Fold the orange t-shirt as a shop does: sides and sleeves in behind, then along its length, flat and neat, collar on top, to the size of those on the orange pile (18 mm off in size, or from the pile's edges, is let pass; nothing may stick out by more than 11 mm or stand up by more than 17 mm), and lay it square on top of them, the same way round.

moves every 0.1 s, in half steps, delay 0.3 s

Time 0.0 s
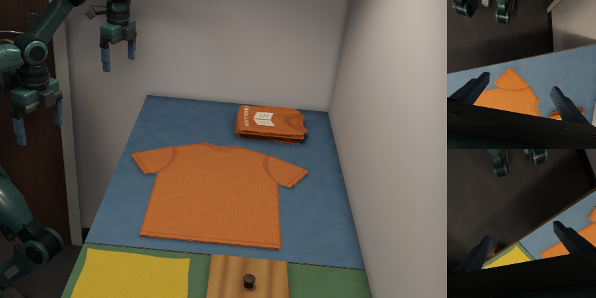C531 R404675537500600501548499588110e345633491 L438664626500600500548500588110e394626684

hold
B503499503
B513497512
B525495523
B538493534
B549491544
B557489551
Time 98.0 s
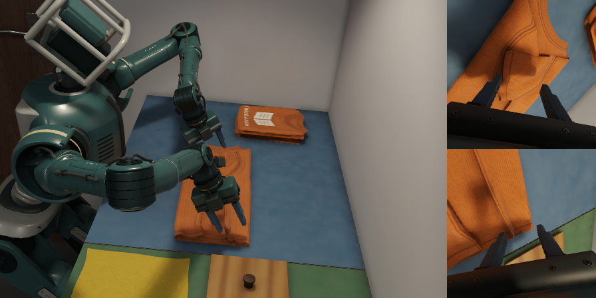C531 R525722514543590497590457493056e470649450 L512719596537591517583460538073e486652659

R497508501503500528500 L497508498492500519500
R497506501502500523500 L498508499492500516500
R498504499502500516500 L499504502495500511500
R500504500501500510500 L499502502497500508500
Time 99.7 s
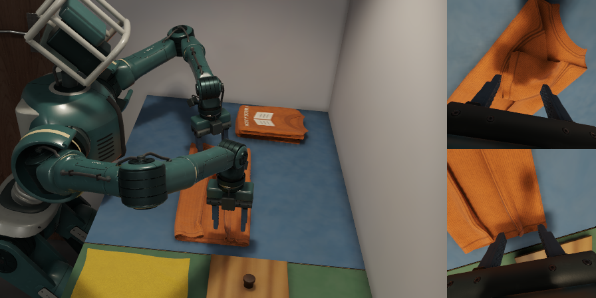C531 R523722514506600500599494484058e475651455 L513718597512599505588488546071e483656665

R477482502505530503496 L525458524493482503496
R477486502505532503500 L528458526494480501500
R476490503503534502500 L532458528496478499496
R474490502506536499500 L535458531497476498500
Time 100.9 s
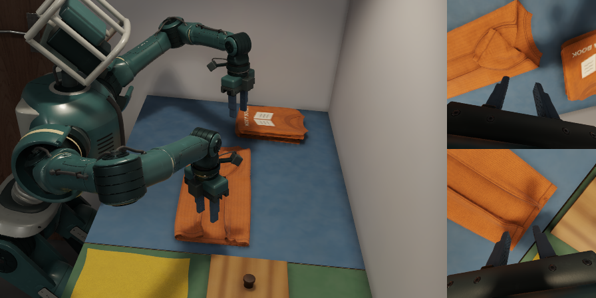C531 R508714515509599506565498424041e465644448 L531692614509600498559496581044e476651670

R474500502502526497500 L535482533498482499495
R479498503502524497500 L533484529498484499500
R479500503502522497497 L528488526498486499500
R483500501501516498500 L522490522498490499500
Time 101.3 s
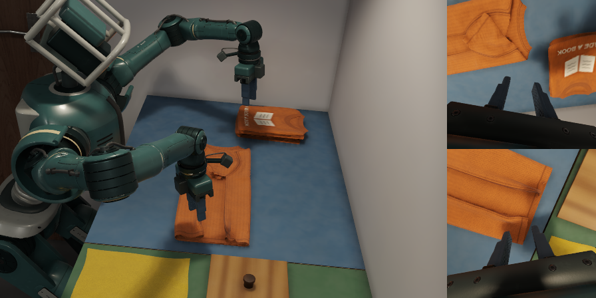C531 R502714515513599505545499411038e461641447 L539686622510599497545498589040e476649669

R487500501501512498500 L518492517498492499500
R492500502501508498500 L514496512498494499500
R494500501500506500500 L507498507500496500500
L505498503
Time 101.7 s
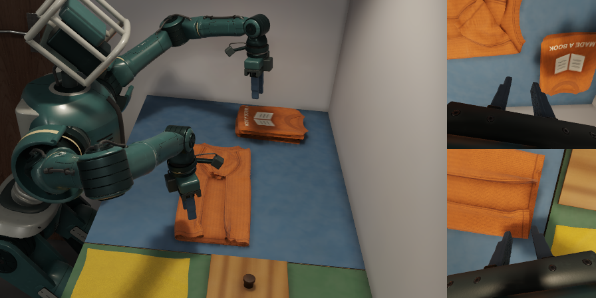C531 R497714516516599504531499405035e460640446 L545683627511599497536499593035e477649667

hold
hold
hold
L498500499
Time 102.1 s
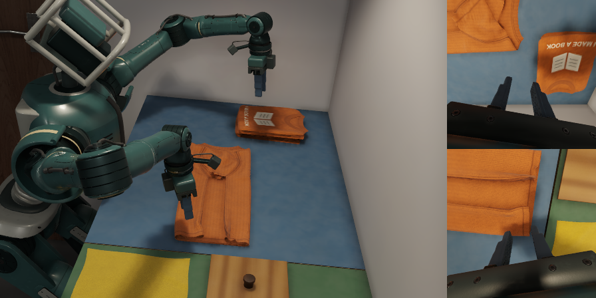C531 R496714516517599504526499404035e459639446 L547682629511599496533500594035e478649667

R500502500500502500500 L499500497500502500500
R498504499 L499500494500504500500
R497506501501504498500 L498502492500506500500
R499506502501506498500 L498502489500506500500
R500508500500508500500 L499502487500508500500
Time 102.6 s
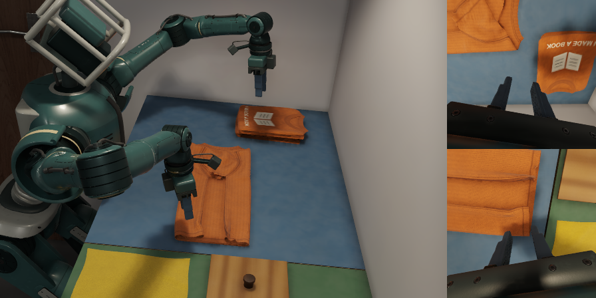C531 R496714516517599504526499403035e459640446 L547682629511599496534499594035e478649667

R500510500500508500500 L498502484500510500500
R500510500501510498500 L498504482500512500500
R497512501501510498500 L497504479502514501500
R497512501501510498500 L498504477502516501500
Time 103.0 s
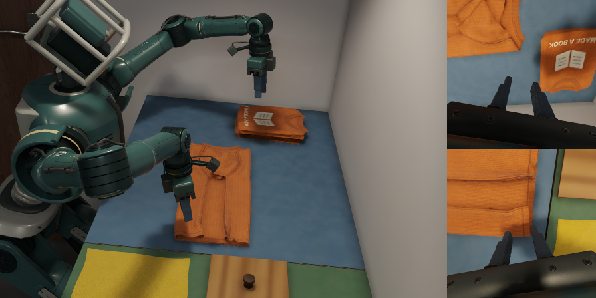C531 R496715516517598503521499402035e460640447 L547683626511599496539499592035e479649666

R499514502501512498500 L498504474502518501500e504492491
R499514502500512500500 L497504472500520500500
R498514499500512500500 L497504469500520500500
R498514499499512497500e506494509 L496506466502522501500
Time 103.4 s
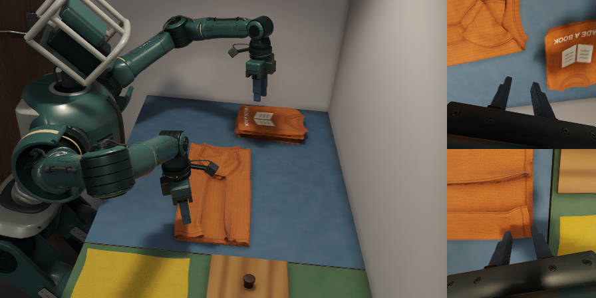C531 R495718516519598503514500401035e461640447 L547683622510599495549499587035e480649665

R499514502499512497500e506494509 L496506463502524501500
R499512502501510498497e506496509 L494506462502524501500
R498512499500510500500e507500504 L495508461501526503500
R498512499501510498500 L495508458502528501500
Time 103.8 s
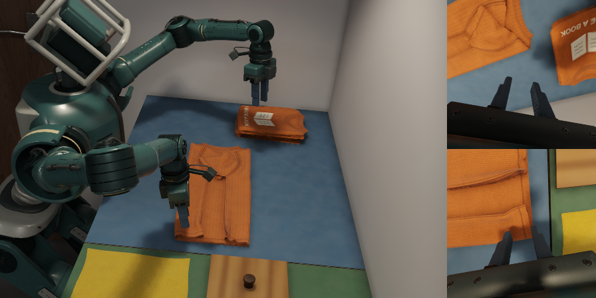C531 R495721516520598501505500400035e462640449 L546684615509599495562498579035e482648662

R499512502501508498500 L495510458500528500500
R499508502500508500500 L494510455500530500500
R499506502500506500500 L493510452502532501500
R500506500500506500500 L493510450502532501497
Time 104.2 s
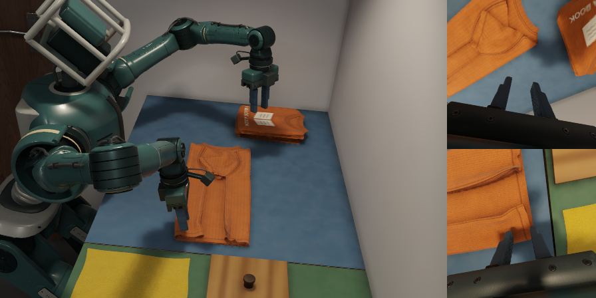C531 R495724516521598500497500400032e464639450 L544686605507600494578499563035e486648658

L493512450501532503500
R500502500 L494512448501534503500
L492512447502534501500e517494463
L494512445502534501500
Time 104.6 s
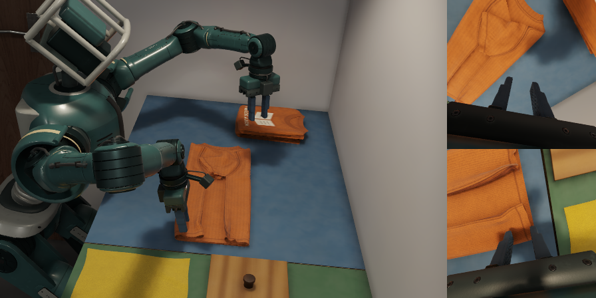C531 R495725516520598499493500400032e465640451 L543688596505600494589499546032e489648654

L494512445502536501500
L492514444502536501500
L491514441503538499500
L491514438501538498500
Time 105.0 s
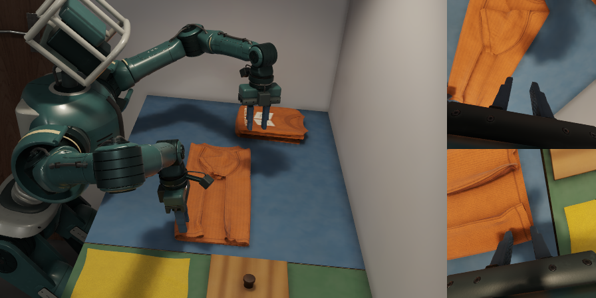C531 R494725516520598499493500400032e465640451 L542691585501600494598500522032e492648646

L490516436501540498500
L490516436501540498500e515502450
L490516433501538498500e514504447
L488516432501538498500e513506444
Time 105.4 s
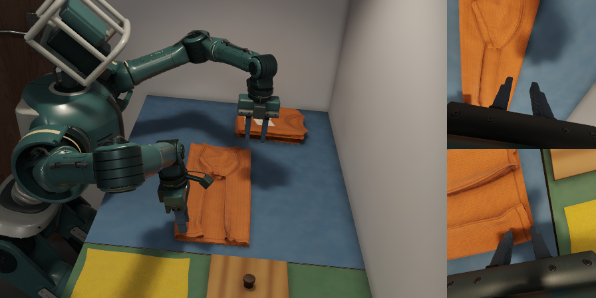C531 R495725516520598499493500400032e465640451 L540694572500600495600500494032e497650637

L488518432503538499500e510508442
L490518433501540498500e508508441
L490518433501540498500e506508441
L490518436500538500500
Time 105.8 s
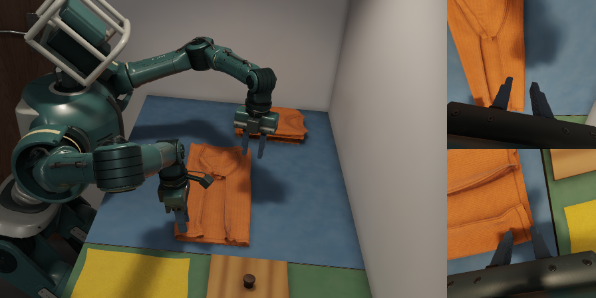C531 R495725516520598499493500400032e465640451 L537698558499600497594499465032e500651626

L489520437501536498500
L490522440501536498500
L489520444501536498500
L491520448501536498500
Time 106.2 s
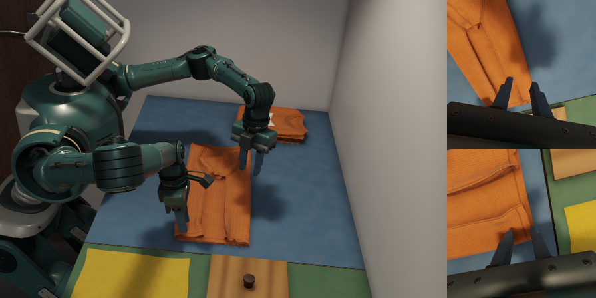C531 R495725516520598499493500400032e465640451 L535701544499600498580500440032e501653613

L492520454501536498500
L493520457501534498500
L492522461500532500500
L493522464500532500500e492508466
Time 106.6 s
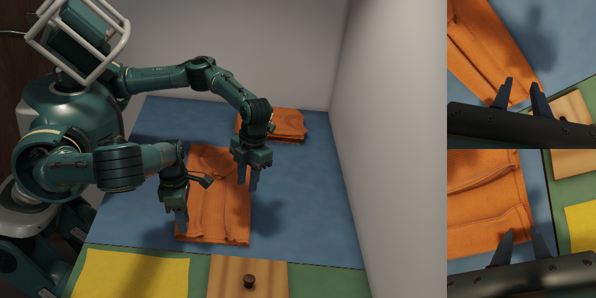C531 R495725516520598499493500400032e465640451 L533706532499600499561500421032e501656602

L494522469501530498500
L495522472501528498500
L495524475500526500500
L496524478500524500500
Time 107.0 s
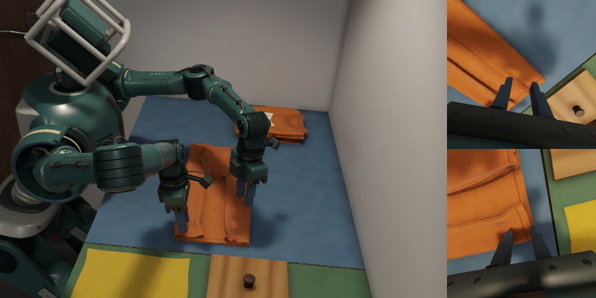C531 R495725516520598499493500400032e465640451 L531710524500600500541500409032e500659593

L496522481500522500500
L496522481500522500500
L497522483500520500500
L497522486500518500500
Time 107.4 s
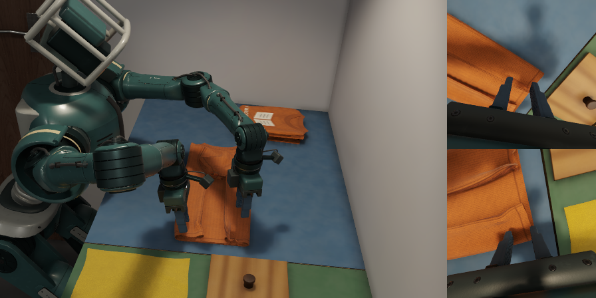C531 R494725516520598499493500400032e465640451 L530716519500600501521501402032e498663586

L498520489500518500500
L498518489500516500500
L498516489498514499500
L498514492498512499500
